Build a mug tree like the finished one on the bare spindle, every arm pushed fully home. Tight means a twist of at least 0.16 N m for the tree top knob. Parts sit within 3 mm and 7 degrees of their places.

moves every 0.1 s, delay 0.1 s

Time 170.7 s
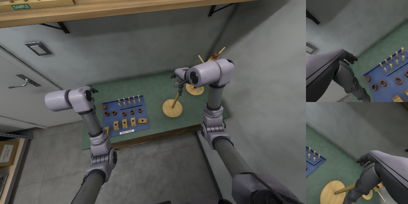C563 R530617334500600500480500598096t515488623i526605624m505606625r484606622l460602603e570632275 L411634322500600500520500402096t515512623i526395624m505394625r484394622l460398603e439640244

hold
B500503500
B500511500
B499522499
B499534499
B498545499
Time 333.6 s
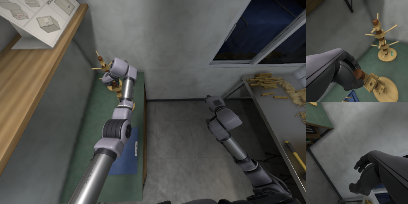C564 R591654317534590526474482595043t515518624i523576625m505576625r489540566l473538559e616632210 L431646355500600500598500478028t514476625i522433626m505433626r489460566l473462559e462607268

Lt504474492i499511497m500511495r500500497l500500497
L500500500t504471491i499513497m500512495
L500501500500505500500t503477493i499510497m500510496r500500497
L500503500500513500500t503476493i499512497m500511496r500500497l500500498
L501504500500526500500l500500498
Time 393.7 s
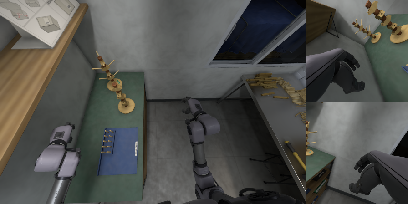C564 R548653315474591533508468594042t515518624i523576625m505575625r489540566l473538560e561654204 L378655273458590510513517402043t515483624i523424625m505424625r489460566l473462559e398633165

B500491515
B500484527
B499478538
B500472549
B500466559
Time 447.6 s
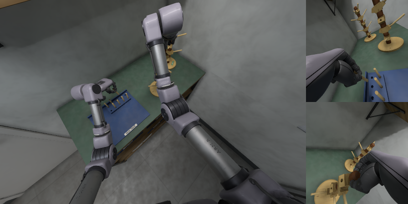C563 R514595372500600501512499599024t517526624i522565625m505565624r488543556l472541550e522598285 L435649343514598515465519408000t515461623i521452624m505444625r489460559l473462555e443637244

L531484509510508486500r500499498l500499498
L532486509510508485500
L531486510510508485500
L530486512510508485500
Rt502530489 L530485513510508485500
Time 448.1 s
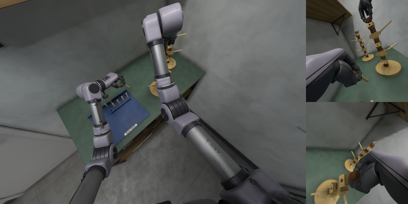C563 R514595372500600502512498599024t517526624i522565625m505565624r488543556l472541550e522598285 L453638349543586529460547421000t515462623i521452624m505444625r488458556l472460552e444636245

L531486512510508486500
L534487511510508486500
L537488509509509485500
L538490507508509485500
L539490507508508486500
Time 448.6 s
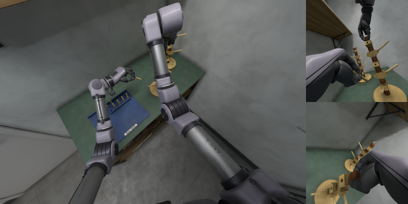C563 R514595372500600502512498599024t517526624i522565625m505565624r488543556l472541550e521598285 L471629356567566533464569437000t515462623i521452624m505444625r488458556l472460552e446633249

L536493507507506489500
L528498505505503493500
L518501504502501496500
Rt501530489 L511504502
L505503501
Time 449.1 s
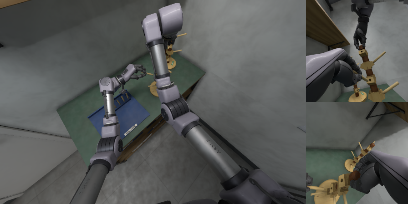C563 R514595372500600502512498599024t517526624i522565625m505565624r488543556l472541550e521598285 L487626359580550533472580447000t515462623i521452624m505444625r488458556l472460552e451629253

L501502499500500500500
hold
hold
hold
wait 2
L507504499502498498500
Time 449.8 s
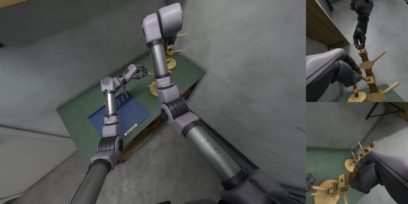C563 R514595372500600502512498599024t516526624i522565625m505565624r488543556l472541550e521598285 L489626360580550533472580447000t515462623i521452624m505444625r488458556l472460552e452629253

L513507500504496496500
L515508501
L510506502
L505503502
L502502500
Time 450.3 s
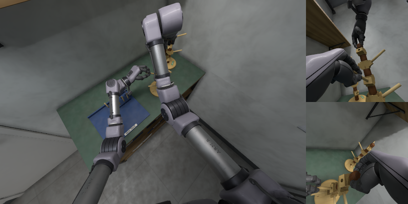C563 R514595372500600502512499599024t516526624i522565625m505565624r488543556l472541550e521598285 L494628361581546537477583449000t515462623i521452624m505444625r488458556l472460552e455629252

L501501500
hold
Rt500530489 L501501500501499500500
L501502499502498499500
L502504495504496497500
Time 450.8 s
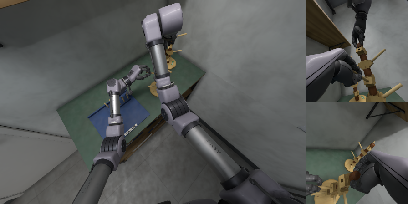C563 R514596372500600502512499599024t516526624i522565625m505565625r488543556l472541550e521598285 L494629362581545538477584450000t515461623i521452624m505444625r488458556l472460552e455629253

L502507492505493495500
L503508492506493496500
L503506494505494497500
L502503497
hold
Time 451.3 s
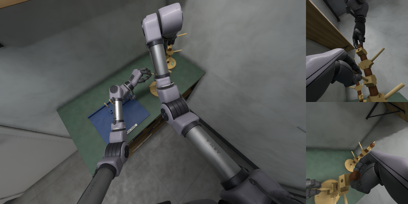C563 R514596372500600501512499599024t515526624i522565625m505565625r488543556l472541550e521598285 L495631360579537550487589456000t515462623i521452624m505444625r488458556l472460552e458634247

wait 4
L501501499t502487496i499507497r500499500l500499499
hold
hold
L501501498
hold
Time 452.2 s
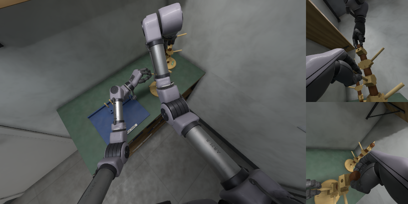C563 R514596372500600502512499599024t515526624i522565625m505565625r488543556l472541550e521598285 L495631360579537550487589456000t515462624i520452624m505445625r488457556l472460551e459635247

hold
L503502499
L505502500
L505502501
L505503501
